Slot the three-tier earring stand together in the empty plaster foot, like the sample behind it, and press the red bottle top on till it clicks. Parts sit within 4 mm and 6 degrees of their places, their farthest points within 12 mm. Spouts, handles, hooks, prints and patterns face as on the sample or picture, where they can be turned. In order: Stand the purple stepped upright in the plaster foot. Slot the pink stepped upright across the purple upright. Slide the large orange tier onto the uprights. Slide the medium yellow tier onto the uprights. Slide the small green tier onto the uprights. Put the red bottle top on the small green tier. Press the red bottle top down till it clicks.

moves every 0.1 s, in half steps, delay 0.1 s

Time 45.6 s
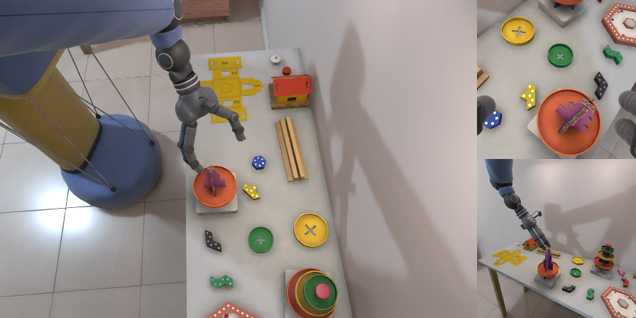C565 R483693345534580450423494437122t500427677i515572678m485572679e408559317

R586468457498492498500t500499500m500501500e494508484
R588488455498492498500e506520488
R586512455498492496500e518536488
R584532455498492496500e524566472
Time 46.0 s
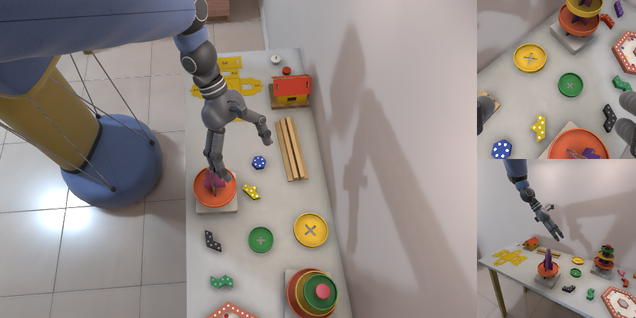C565 R502686336537579452426493433124t500426677i515572678m485573678e406560314

R578548457498492496500e528588464
R572560457498492496500e528600460
R566568461496490496500e528602464
R560574465496490496500e526610464
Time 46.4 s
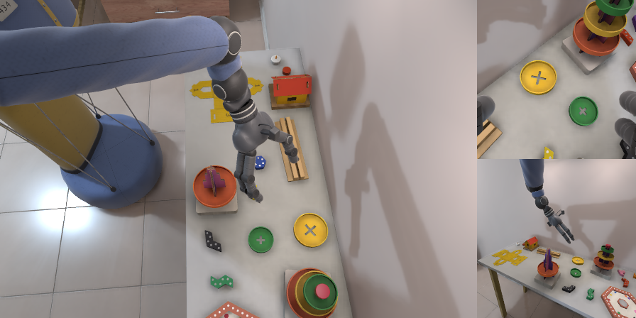C565 R519695326540579453430493429124t500426677i515573678m485573678e411575308

R556580470498492496500e524608470
R554584470498492496500e520608474
R550586472498492496500e518608478
R546590472e518594490
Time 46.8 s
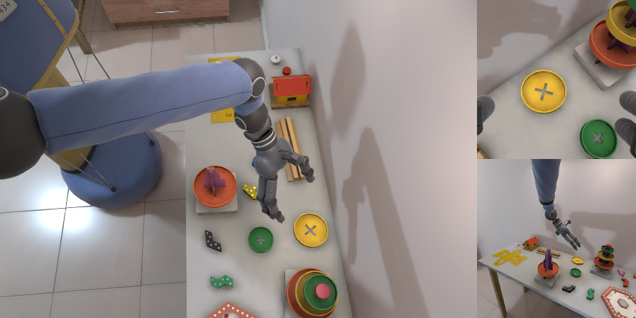C565 R532712318543578454434492425124t500426677i515573678m485573678e416595303

R544590474498494496500
R542586478
R534576482500496498500
R526564486500496498500
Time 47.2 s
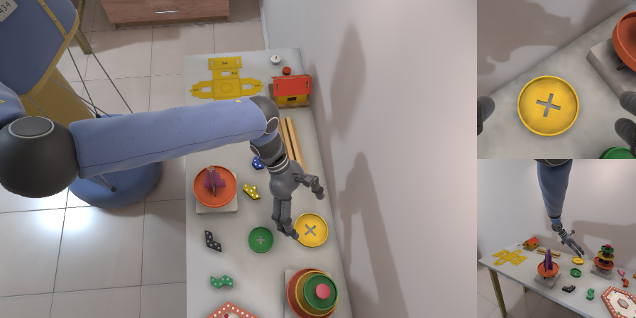C565 R542731312545577454436492423124t500426677i515573678m485573678e421611303

R518546492
R512528496e504544500
R504512500
hold
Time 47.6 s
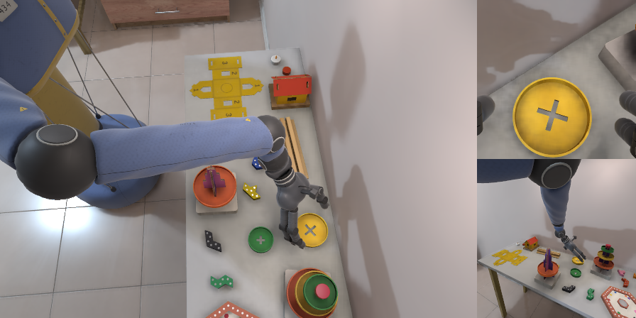C565 R547741309546576455437492422124t500426677i515573678m485573678e423620305

hold
hold
hold
R502506500t500505500i500496500m500497500
